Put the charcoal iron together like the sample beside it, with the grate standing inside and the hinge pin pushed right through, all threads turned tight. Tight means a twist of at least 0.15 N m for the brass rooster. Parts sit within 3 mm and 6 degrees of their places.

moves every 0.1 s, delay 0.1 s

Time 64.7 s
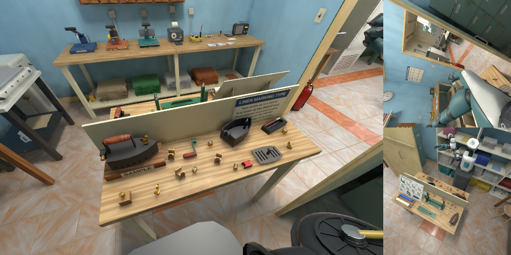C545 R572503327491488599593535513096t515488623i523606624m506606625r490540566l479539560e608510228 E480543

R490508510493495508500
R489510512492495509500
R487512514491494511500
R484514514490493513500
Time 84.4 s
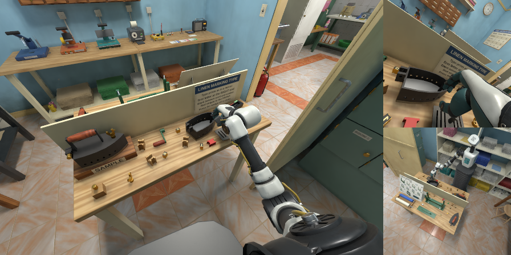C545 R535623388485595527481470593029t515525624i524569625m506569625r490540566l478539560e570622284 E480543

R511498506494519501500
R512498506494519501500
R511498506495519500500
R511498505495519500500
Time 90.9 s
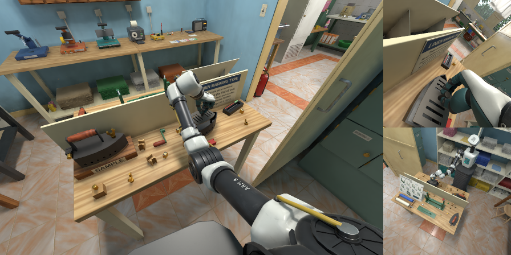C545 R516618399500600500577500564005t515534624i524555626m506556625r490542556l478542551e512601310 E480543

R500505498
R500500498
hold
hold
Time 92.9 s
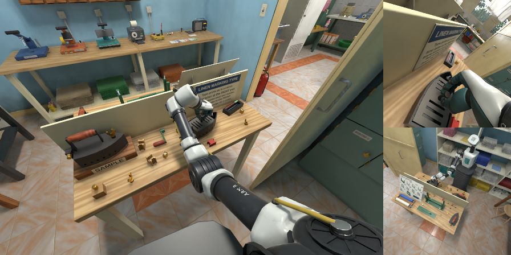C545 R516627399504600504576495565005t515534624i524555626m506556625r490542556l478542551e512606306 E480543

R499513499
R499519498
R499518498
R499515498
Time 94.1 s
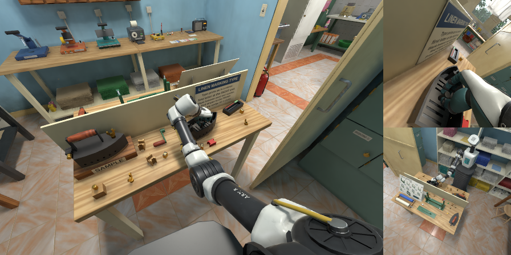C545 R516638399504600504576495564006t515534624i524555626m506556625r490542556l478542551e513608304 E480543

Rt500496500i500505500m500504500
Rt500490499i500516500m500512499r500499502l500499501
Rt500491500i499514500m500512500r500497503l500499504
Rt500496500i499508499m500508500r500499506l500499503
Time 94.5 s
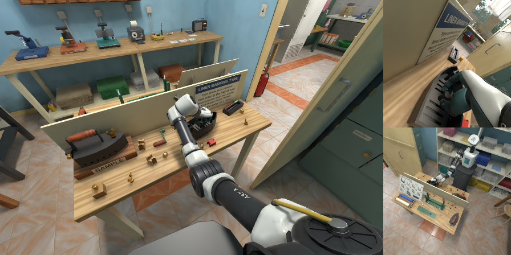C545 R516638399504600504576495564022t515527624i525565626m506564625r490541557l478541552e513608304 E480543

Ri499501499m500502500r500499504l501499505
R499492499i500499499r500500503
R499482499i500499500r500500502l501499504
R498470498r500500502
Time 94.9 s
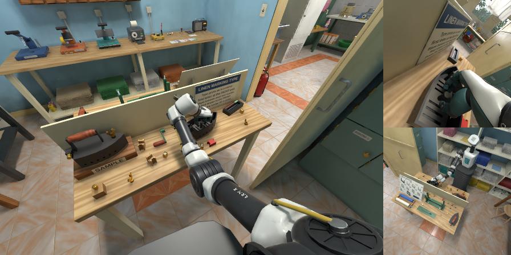C545 R516637399504600503576495565028t515525624i524569625m506568625r490540562l479540557e513608304 E480543

R498461497r500500502
R498459497r500500502l500500501
R498463498
R499476498
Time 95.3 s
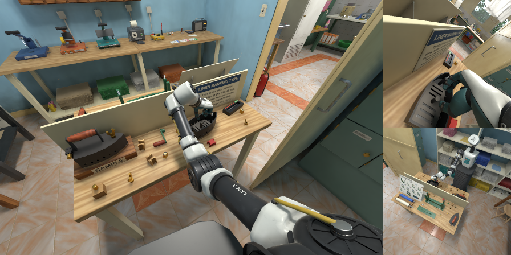C545 R515623398504600504576495565028t515525624i524568625m506568625r490540565l479539559e511605307 E480543

R499487498r500500501
hold
hold
hold
R503489501502501497500t500488500i500512500m500512500
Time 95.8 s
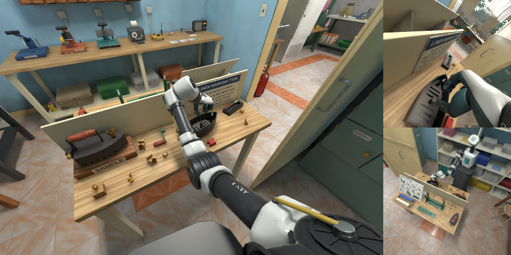C545 R515618398504600504576495565028t515525624i524568625m506568625r490540566l479539560e510603308 E480543

R507479503503503494500t500486500i500514500m500514500
R511467505504504492500
R514459505505505490500
R515452504507506488500
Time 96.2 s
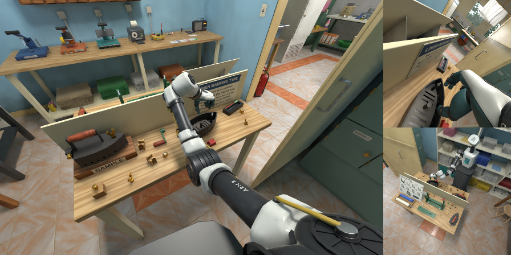C545 R518611400511599507578487562053t515513624i524581625m506581625r490540566l479539560e510600310 E480543

R516449503507507487500
R515447501507508487500
R515446499507508487500
R513446496506508487500
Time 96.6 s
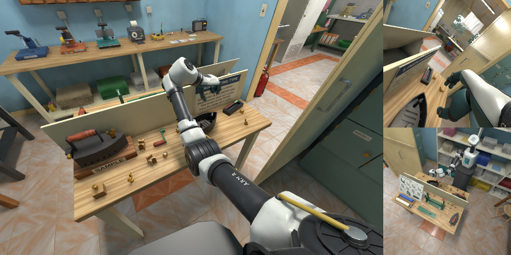C545 R526589402531594514579466551056t515511624i524582625m506582625r490540566l479539560e509591316 E480543

R513446495506508488500
R512445493507509488500
R511446491507509488500
R509447488506510488500
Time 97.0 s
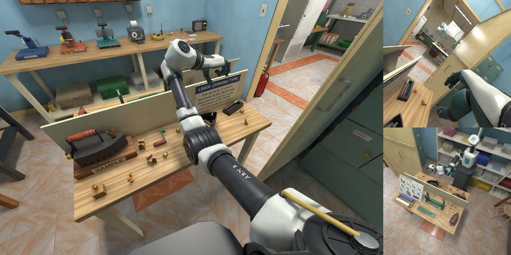C545 R531570400546587517578451539056t515511624i524582625m506582625r490540566l479539560e508584319 E480543

R509447487506510488500
R507449486506509489500
R506454486506509491500
R504462487505507493500
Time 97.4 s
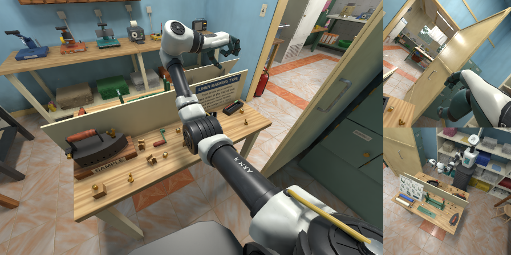C545 R536549396562577517573436525056t515511624i524582625m506582625r490540566l479539560e508576322 E480543

R503472489503506494500
R501484493502503496500
hold
R499498498
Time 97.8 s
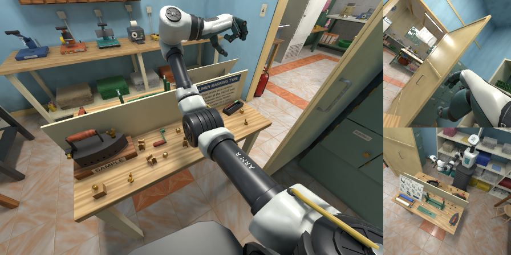C545 R537538392569571515569429515056t515511624i524582625m506582625r490540566l479539560e508571323 E480543

hold
R499498498
hold
E502501
E519505
E548512
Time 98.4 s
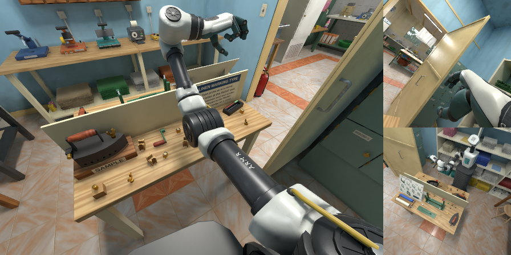C545 R538537392569571515569429515056t515511624i524582625m506582625r490540566l479539560e508571323 E480543

E581521
E604527
E609528
E595524
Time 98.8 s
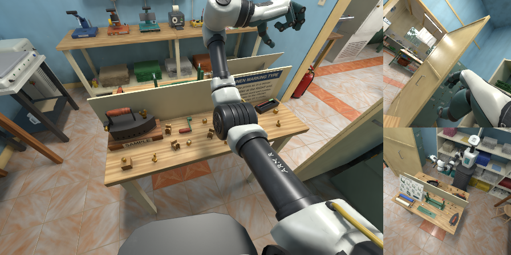C549 R581536376571571495570429495056t515511624i524582625m506582625r490540566l479539560e533570318 E496548

E564516
hold
hold
hold
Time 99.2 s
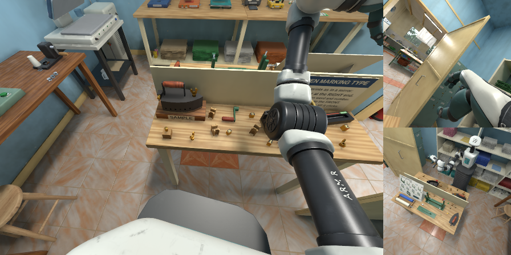C554 R623535342565571473565429472056t515511624i524582625m506582625r490540566l479539560e559568303 E515552

hold
hold
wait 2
B500503500
B501509501
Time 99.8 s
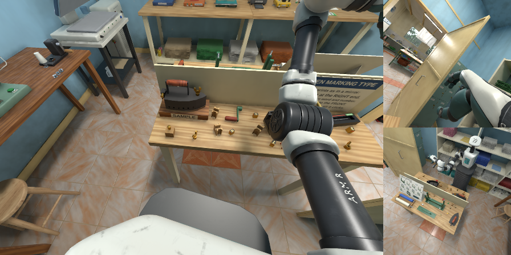C554 R625535341565571472565429471056t515511624i524582625m506582625r490540566l479539560e560568303 E516553

B503518502
B504526503
B504533504
B505541505
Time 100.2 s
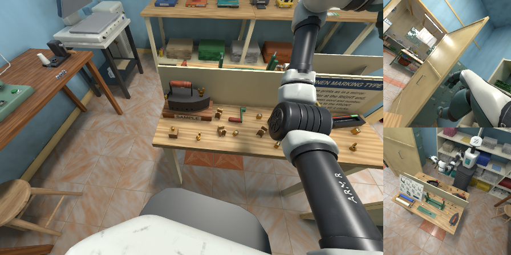C554 R624535341565571472565429471056t515511624i524582625m506582625r490540566l479539560e559568303 E516553

B506546506
B507552507
B508557507
B509562507
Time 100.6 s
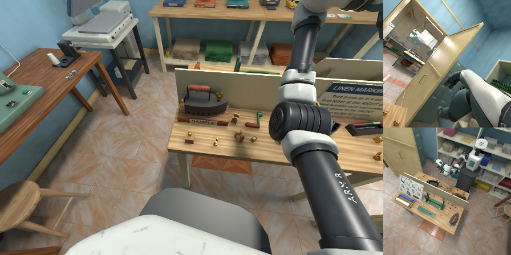C554 R624535341565571472565429471056t515511624i524582625m506582625r490540566l479539560e556568305 E516553

B509565508
B509568509
B509569509
B509569508
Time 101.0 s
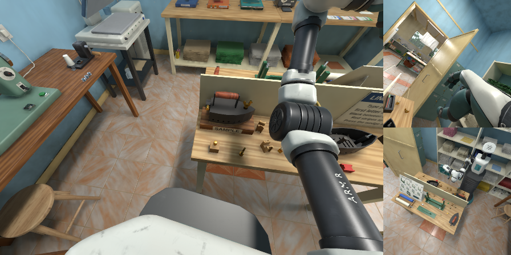C554 R625535341565571472565429471056t515511624i524582625m506582625r490540566l479539560e560568302 E516553

B509569508
B509568508
B509566508
B508562508
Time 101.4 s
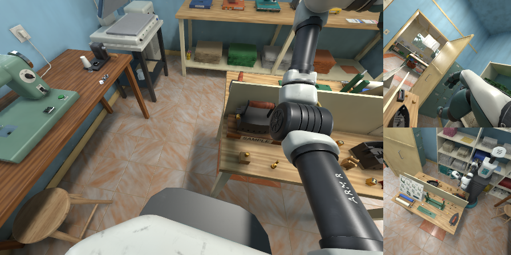C554 R625535341565571472565429471056t515511624i524582625m506582625r490540566l479539560e561568302 E516553

B508559508
B507555507
B506549506
B506543505
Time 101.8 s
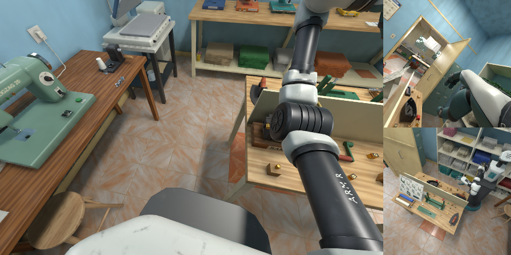C554 R625535340565571472564429471056t515511624i524582625m506582625r490540566l479539560e561569302 E516553

B505537504
B504529503
B503521503
B502514502
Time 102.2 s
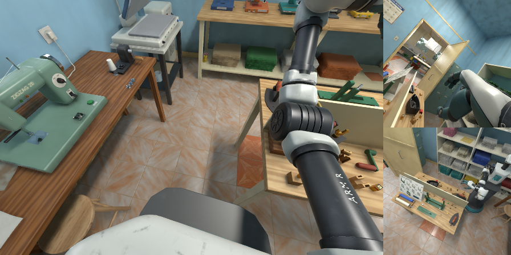C554 R625534340565570471564429471056t515511624i524582625m506582625r490540566l479539560e561569302 E516553

hold
B503502500
B508502501
B515505502
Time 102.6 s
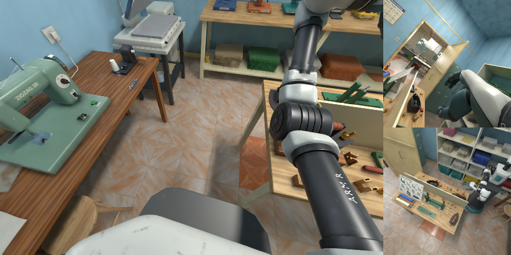C554 R625534340565571472564429471056t515511624i524582625m506582625r490540566l479539560e561569303 E516553

B522508503
B527511504
B532513505
B536514506
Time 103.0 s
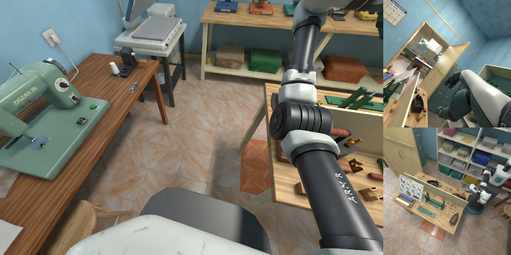C554 R625535341565571472565429471056t515511624i524582625m506582625r490540566l479539560e560568303 E516553

B540516506
B542516506
B544517506
B545517507
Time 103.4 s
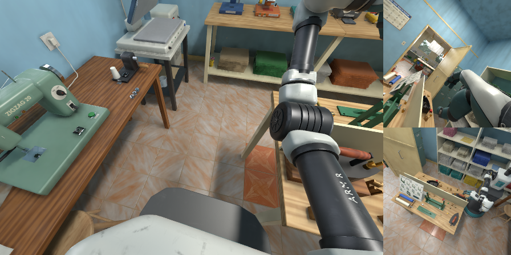C554 R625535341565571472565429471056t515511624i524582625m506582625r490540566l479539560e561568303 E516553

B543517507
B542516507
B541516506
B538515505
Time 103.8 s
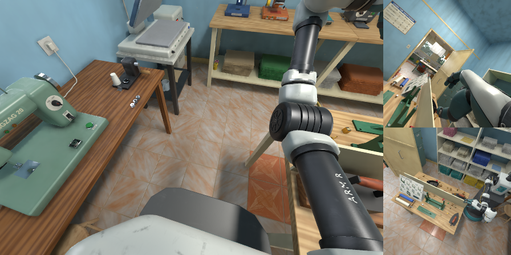C554 R625535340565571472565429471056t515511624i524582625m506582625r490540566l479539560e560569305 E516553

B533513505
B528510504
B523508503
B518507503
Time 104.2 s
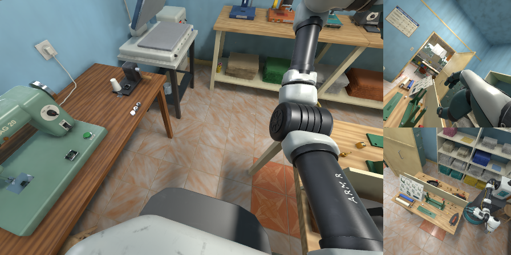C554 R625535340565571471565429472056t515511624i524582625m506582625r490540566l479539560e561569301 E516553

B511505502
B505502501
hold
hold
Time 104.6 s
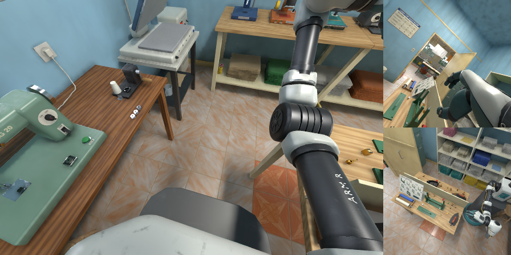C554 R625535340565571471565429471056t515511624i524582625m506582625r490540566l479539560e561569301 E516553

hold
hold
hold
hold
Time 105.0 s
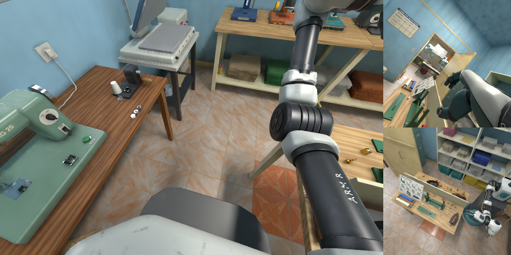C554 R625535341565571472565429471056t515511624i524582625m506582625r490540566l479539560e560568303 E516553

hold
hold
hold
hold
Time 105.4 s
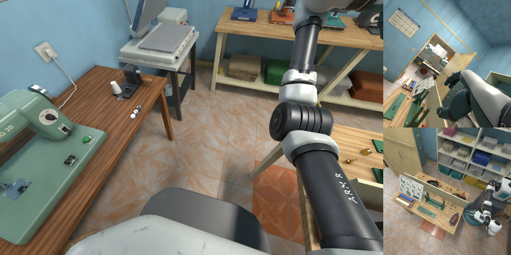C554 R625535341565571472565429471056t515511624i524582625m506582625r490540566l479539560e561568302 E516553

E499500
E484498
E456495
E422490
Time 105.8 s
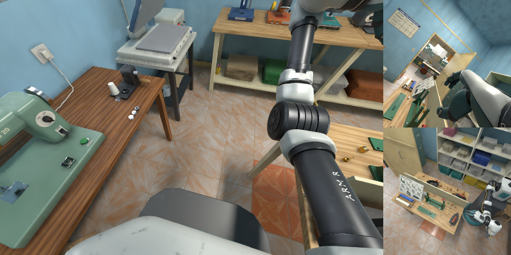C554 R618535348567571476566429476056t515511624i524582625m506582625r490540566l479539560e556569306 E512552

E394486
E378484
E380485
E399487
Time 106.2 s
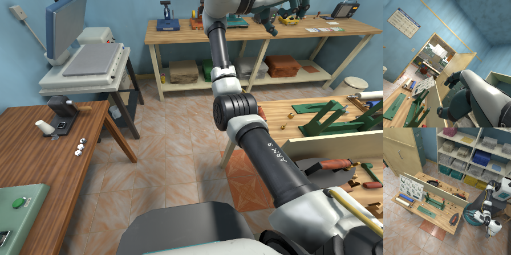C551 R562536386571571505571429504056t515511624i524582625m506582625r490540566l479539560e522569322 E489549

E433492
hold
hold
hold
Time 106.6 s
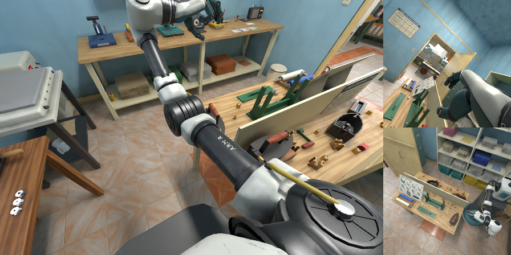C548 R515536397566571525566429524056t515511624i524582625m506582625r490540566l479539560e495570324 E472547

hold
hold
hold
R499508500
R498519503
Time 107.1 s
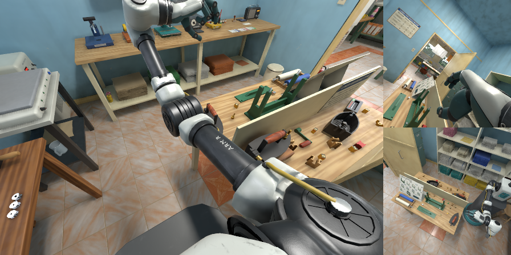C548 R514536397566571525566429525056t515511624i524582625m506582625r490540566l479539560e495570324 E471547

R497532506
R497541507
R498548506
R499552505
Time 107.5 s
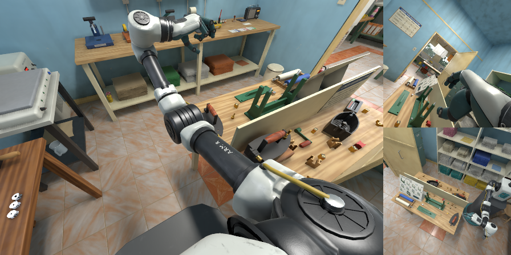C548 R513551400566571525566429525056t515511624i524582625m506582625r490540566l479539560e496577323 E471547

R499553503
R500554502
R501553500
R503554498
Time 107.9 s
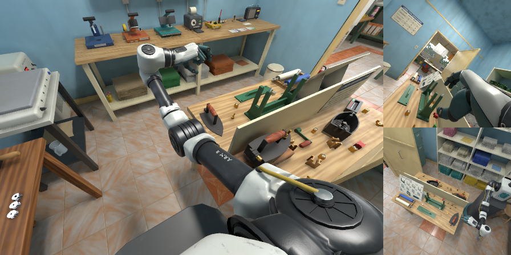C548 R513573402566570525566429525056t515511624i524582625m506582625r490540566l479539560e498588319 E471547

R504553495
R505553493
R506553491
R507552489
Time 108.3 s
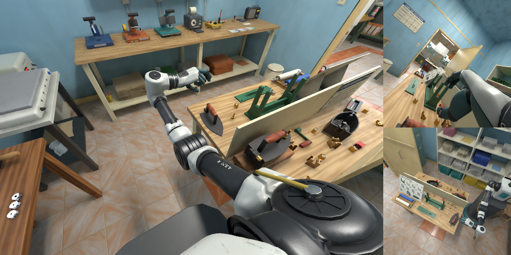C548 R515596400566570525566429525056t515511624i524582625m506582625r490540566l479539560e501599313 E471547

R508552487
R509549488
R513543492
R518536497499501501500
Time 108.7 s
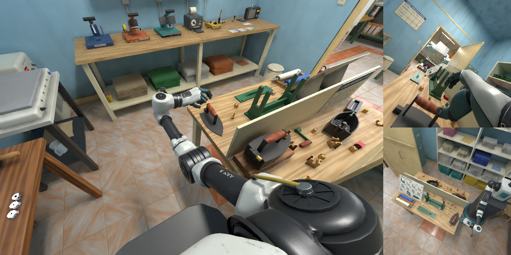C548 R518617396566570526566429525056t515511624i524582625m506582625r490540566l479539560e505608307 E471547

R518526501
R515518503
R508508502
R503501500
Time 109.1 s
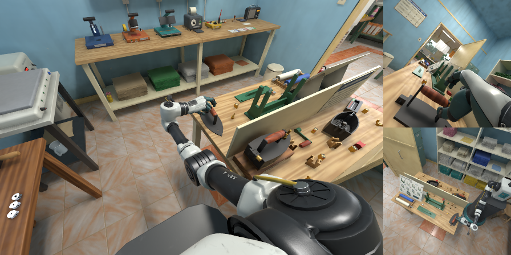C548 R525628397566571524567430525056t515511624i524582625m506582625r490540566l479539560e510611306 E471547

hold
hold
R504502500501500500500
R508507502
R511510503
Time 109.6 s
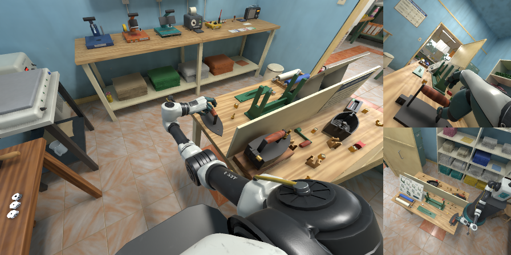C548 R526629398566571525567430524056t515511624i524582625m506582625r490540566l479539560e511612307 E471547

R511510503
R510509503
R508507501
R504503500
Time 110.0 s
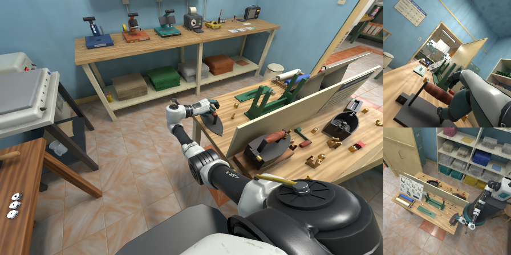C548 R530634399566571525567429524056t515511624i524582625m506582625r490540566l479539560e513612307 E471547

hold
hold
hold
Rt500507500i500495500m500495500
hold
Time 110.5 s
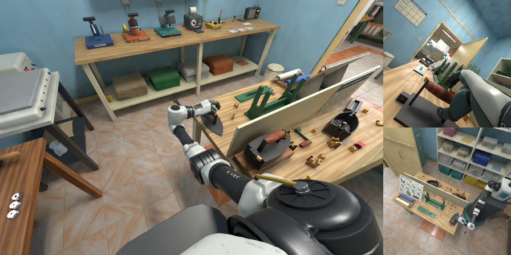C548 R531634399566571525567430524053t515513624i524581625m506581625r490540566l479539560e514612307 E471547

Ri500495500m500495500
Rt500504500i500495500m500495500
Rt500503500i500495500m500495500
Rt500503500i500495500m500495500
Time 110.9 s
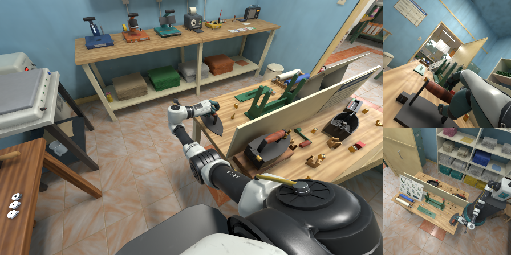C548 R531634399566571525567430524041t515519624i524575625m506575625r490540566l479539560e514612307 E471547

Rt500504500i500495500m500495500
Rt500504500i500495500m500495500
Rt500504500i500495500m500495500
Rt500504500i500495500m500495500
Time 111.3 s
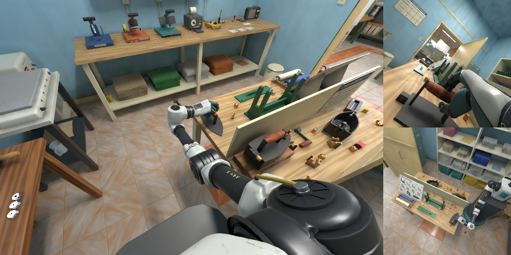C548 R531634399566571525567430524029t515524624i524568625m506568625r490540566l479539560e514612307 E471547

Rt500504500i500495500m500495500
Rt500504500i500500499m501500500
Rt500501500i500498500m500499500
Rt500508498i499494498m500496498r500501499l500500499
Rt501515496i499489498m499491497r500500497l501500497
Rt502521493i498487496m499489495
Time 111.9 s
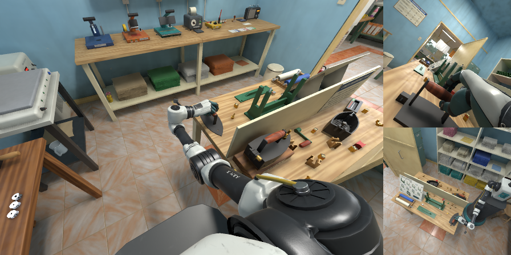C548 R531634399566571525567429524024t515527624i524566626m506566625r490540565l478539559e514612307 E471547

R500492499t502520494r500500497l501501497
R499483499i498487496m500489496r500500497l501500497
R499470499t502521494i499488497m500490497r500500497l500500498
R500460499t502522493i499490497m500492497r500500497l500500498
